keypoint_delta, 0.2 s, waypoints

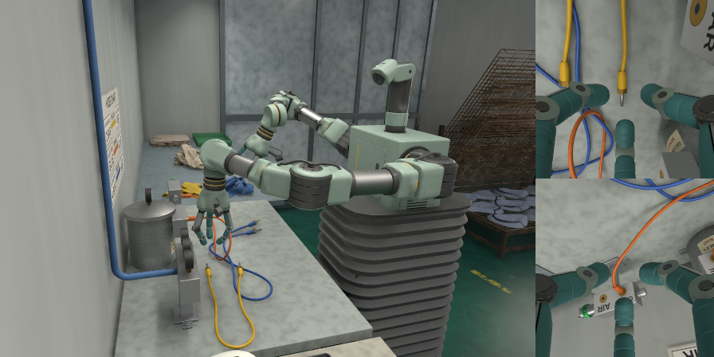R -80 375 1314, -47 88 -3, -60 -34 -72, 31, tips 0 -24 147, 20 11 146, -21 11 147. L -147 466 951, -7 100 -1, -69 -6 -72, 32, tips 0 24 147, 20 -12 146, -21 -11 146. Base. Camera 608, 1 29 96, 100 -3 0

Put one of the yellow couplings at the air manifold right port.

R500500500503501503498498496t500500500i501501500m500500500 L477538534506503509526498499t500500500i500500500m499499500 B500500500
